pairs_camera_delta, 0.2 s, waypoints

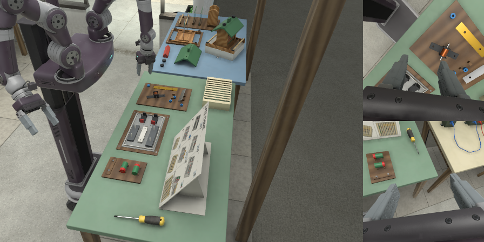R -512 19 1093, 55 83 9, -34 32 -88, 94. L -207 -273 1622, -17 71 69, 90 -18 40, 56. Base. Camera 1074, 5 -75 -66

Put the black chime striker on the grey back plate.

R: rotation rx=-0.1 ry=+0.0 rz=+0.0 | L: position x=+0 y=+5 z=+10 rotation rx=+0.6 ry=+13.5 rz=+8.2 | base forward=+0 left=+0 turn_left=+0.0
